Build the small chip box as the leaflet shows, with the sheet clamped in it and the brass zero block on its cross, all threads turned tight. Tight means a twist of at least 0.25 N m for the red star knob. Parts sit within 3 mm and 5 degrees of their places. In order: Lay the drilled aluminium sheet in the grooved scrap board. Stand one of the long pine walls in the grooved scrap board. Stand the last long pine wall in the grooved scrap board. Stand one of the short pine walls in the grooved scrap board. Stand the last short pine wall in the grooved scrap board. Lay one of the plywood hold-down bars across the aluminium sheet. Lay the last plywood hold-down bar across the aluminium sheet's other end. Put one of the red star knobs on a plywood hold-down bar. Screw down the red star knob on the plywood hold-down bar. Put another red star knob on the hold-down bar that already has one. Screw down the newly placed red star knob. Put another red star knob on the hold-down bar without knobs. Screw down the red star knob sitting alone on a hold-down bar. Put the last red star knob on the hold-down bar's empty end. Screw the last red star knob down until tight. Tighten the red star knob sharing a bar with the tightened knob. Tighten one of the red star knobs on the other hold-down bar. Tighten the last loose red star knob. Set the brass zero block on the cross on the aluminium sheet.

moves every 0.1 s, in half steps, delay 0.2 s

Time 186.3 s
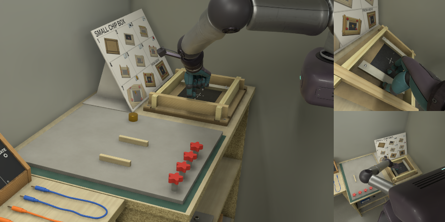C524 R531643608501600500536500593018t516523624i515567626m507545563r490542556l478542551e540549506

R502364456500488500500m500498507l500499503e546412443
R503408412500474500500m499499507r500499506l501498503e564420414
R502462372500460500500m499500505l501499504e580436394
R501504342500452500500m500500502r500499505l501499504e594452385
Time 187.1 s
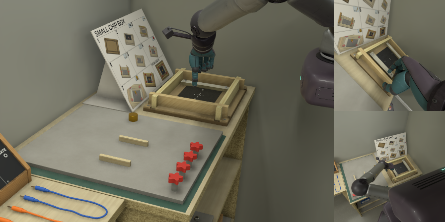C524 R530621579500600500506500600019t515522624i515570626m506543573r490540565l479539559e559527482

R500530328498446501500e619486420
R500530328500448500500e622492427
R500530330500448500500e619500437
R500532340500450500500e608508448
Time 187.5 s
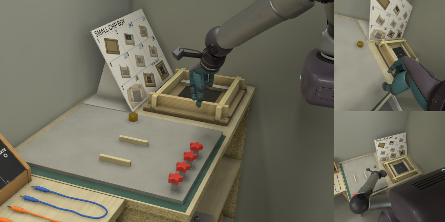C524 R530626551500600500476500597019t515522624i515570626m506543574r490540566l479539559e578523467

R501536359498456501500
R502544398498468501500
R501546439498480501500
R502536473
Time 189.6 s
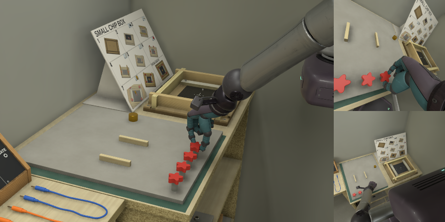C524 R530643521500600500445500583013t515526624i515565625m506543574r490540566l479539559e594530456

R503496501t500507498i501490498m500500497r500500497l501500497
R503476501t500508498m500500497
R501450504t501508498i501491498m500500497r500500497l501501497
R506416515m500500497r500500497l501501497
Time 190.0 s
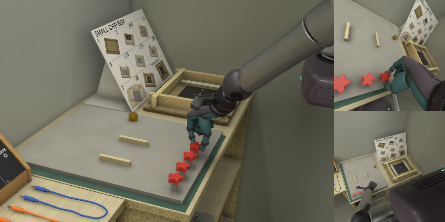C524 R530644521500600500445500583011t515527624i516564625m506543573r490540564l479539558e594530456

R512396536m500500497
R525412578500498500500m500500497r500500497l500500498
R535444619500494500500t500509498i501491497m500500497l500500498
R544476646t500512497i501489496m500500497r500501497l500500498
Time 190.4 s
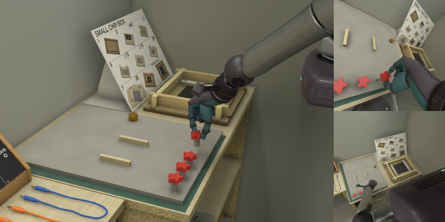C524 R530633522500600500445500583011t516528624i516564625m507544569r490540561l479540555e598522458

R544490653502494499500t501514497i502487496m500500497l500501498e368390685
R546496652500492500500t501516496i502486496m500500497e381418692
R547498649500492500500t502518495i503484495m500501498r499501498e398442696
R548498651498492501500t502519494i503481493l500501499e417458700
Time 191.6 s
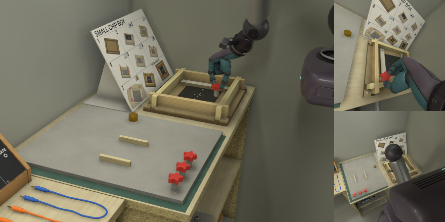C524 R551626594501600500435500576010t515529624i515563625m507545563r490543556l478542551e565492544

R558500671500492500500
R558506664500492500500
R551522648502494499500e545544611
R541540617502494499500e522558592
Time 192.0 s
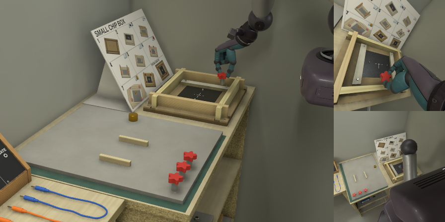C524 R559626622500600500432500573010t515529624i515563625m507545563r490543556l478542551e574494569

R525552574e497562568
R514550535
R506532510
Rt501515496i502485495
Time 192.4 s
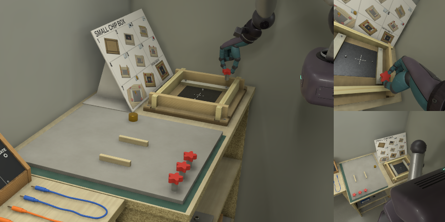C524 R566631643501600500430501571010t515529624i515563625m507545563r490543556l478542551e580501586

Rt501509498i502491498
R501500497
Rt501509498
Ri501490497
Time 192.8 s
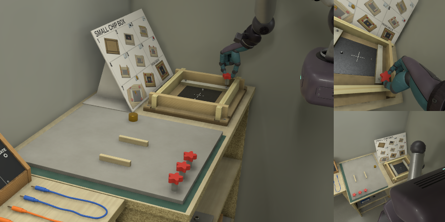C524 R566635645501600500429500571011t515528624i515563625m507545563r490543556l478542551e578505589

hold
hold
R500498496
hold
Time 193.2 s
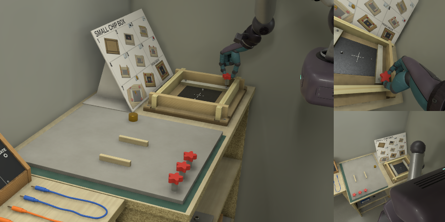C524 R566635645501600500429500571011t515528624i515564625m507545563r490543556l478542551e578505589

hold
hold
hold
hold
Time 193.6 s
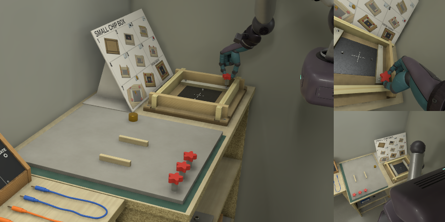C524 R566635644501600500429500571011t515528624i515563625m507545563r490543556l478542551e578505588

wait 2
R501502502491500506500
R502504506484500509500
R504506505
R503506503491500506500
R502506499
R501506497
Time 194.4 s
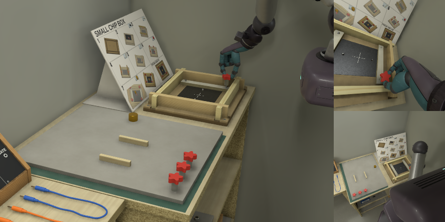C524 R566636645497600494429502571011t515528624i515563625m507545563r490543556l478542551e582506592

R502506499
hold
hold
Rt501511497
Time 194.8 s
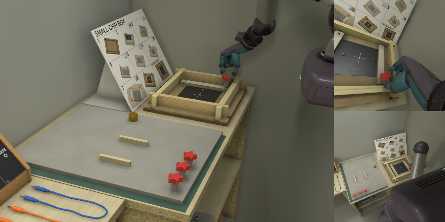C524 R566637645496600493429502571011t515528624i515563625m507545563r490543556l478542551e582507593

Rt501510498i501491498
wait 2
R502500499500504500500
R501502497500508500500
R503504497500522500500
R505504496500540500500t501511497
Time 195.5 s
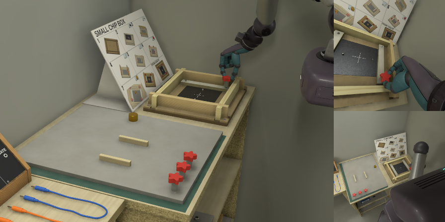C524 R566638645496600493430502571012t515527625i515563626m507545563r490543556l478542551e582507593

R506504493500566500500t502513496i502489496
R508504493500586500500t502516496i502487496e418508436
R507502491500604500500t502517495i502485495e392518410
R506502489500614500500t503519494i503483494
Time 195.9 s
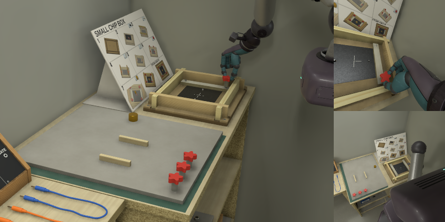C524 R566638645494600494449502586011t515527624i515563625m507545563r490543556l478542551e579507590

R506502487500620500500t503521494i503482494
R503500486502614499500
R502498488502582499500t503520494
R501494491t503520494
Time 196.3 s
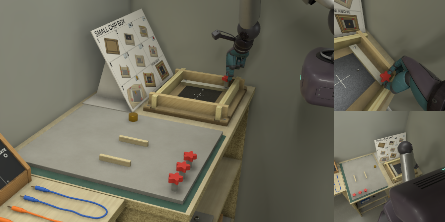C524 R567638644492600498509503600011t515528624i516563625m507545563r490543556l478542551e562510576

R502492495500518500500
R503490497i503480493
hold
R502490499
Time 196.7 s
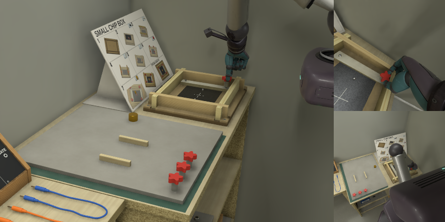C524 R567638643492600500535502594010t515529624i515564626m507545563r490543556l478542551e553515565

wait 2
R502494499
R502498499t501514496i502484495
R501500497t501505499i501495499
Rt500499500i500501500
Rt500497500i500503500
Rt500495500i500505500
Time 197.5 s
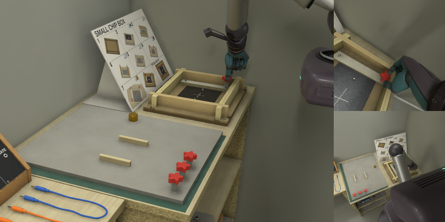C524 R567638643492600501535502593011t516529624i515564626m507545563r490543556l478542551e552515564

hold
Rt500498500
Rm500499505r500499502l500499501
R502498499t500496500i500505500m500498507r500498506l501498505
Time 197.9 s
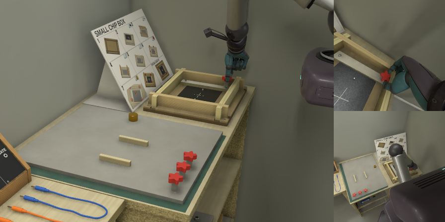C524 R567638643492600500535502593017t515524624i515569626m507545563r490543556l478542551e552515564

R499498492t500493500i500507499m500499509r500498504l500499504
R496496484r500498506l500499503
R492496480493500494500m500501504r500499505l501498503
R490496476487500490500i500501500m499500502r500499505l501498503
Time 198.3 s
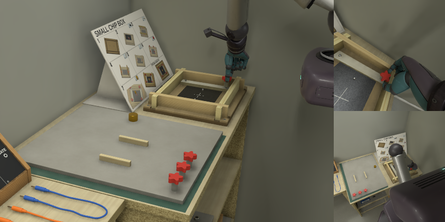C524 R567638642492600500535502593022t515521624i515573626m507543569r490541560l479540554e552515564

R500496472487494490500m499500502r500500502
R510498466491488493500m500500501r500500501l500500501
R514500460496484495500i500494500l500501501
R511500459497482499500i500492500
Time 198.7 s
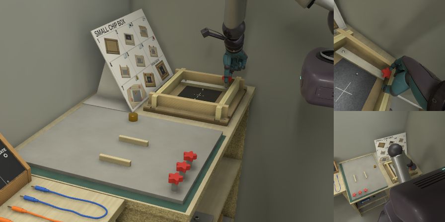C524 R566637639496600496535505593030t515517624i515581625m506543573r490540565l479538558e553513562

R500500463500482500500i501491500l500501501
R492502471500482500500i501490500l500500501
R482502481500482500500i501492500
R476500494500482500500i501495499
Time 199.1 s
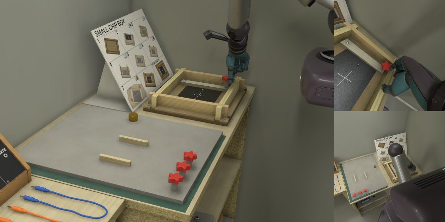C524 R567637633498600494527506596030t515517624i514579626m506543574r490540566l479539559e554511561

R472498505500480500500
R469498515501480502500i501501500
R474500521500482500500i500504501
R482500525500482500500i500505501
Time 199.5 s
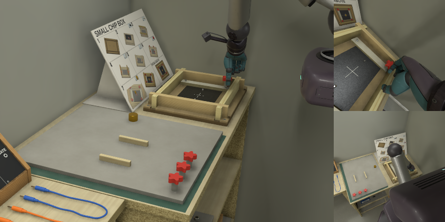C524 R564637631499600494517506598025t515517624i516570625m507543574r490540566l478539559e554510559

R492500529500482500500i499506501
R499500530500482500500i499507501
R512500530498482501500i499508500
R523500525499482503500i499509500
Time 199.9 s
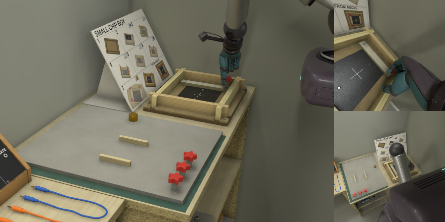C524 R560637635500600494507506600025t515517624i516571625m507544574r490540566l479539559e555510563

R535500518500482500500i499508500
R543498511500482500500i499506500
R547500498500484500500i498504500
R549500489500484500500
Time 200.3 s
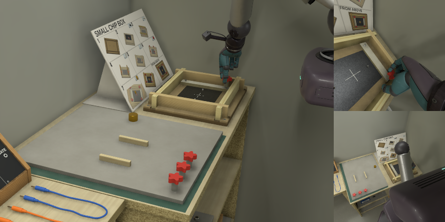C524 R562637639500600493496507600028t515517624i516577625m507544574r490540566l479539559e561508571

R547500477500484500500i498499500e517492515
R540500471500484500500i499495500e512492508
R528500467500482500500i500492500e508494503
R514500466498482501500i501490500e506494500
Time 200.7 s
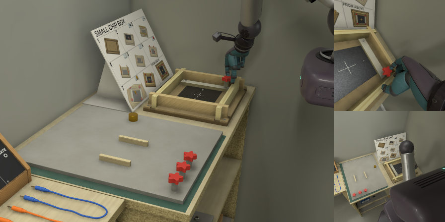C524 R568637638500600494486506599032t515517624i514585625m507544574r490540566l479539559e565506575

R501500470497482499500i501489500e503494497
R487500477500482500500i502491500e501496497
R477500486500482500500e501498497
R471500492500482500500i502495499e502498499
